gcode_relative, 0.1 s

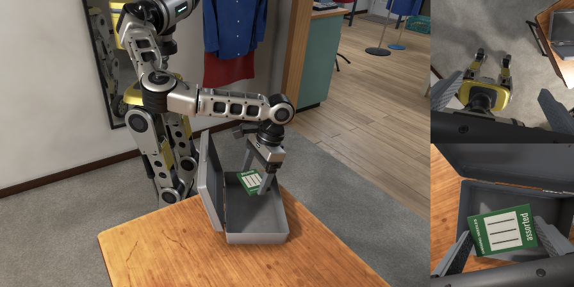R 458 -430 908, -21 -15 -97, -59 81 0, 87. L 276 -41 1334, 0 0 -100, 0 -100 0, 110. Camera 530 -1071 1465, -22 79 -57, 96 27 0

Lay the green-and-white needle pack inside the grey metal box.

T1 G91 G1 X-0.1 Y12.8 Z-16.0 A-0.1 B0.3 C-5.8 S82.0
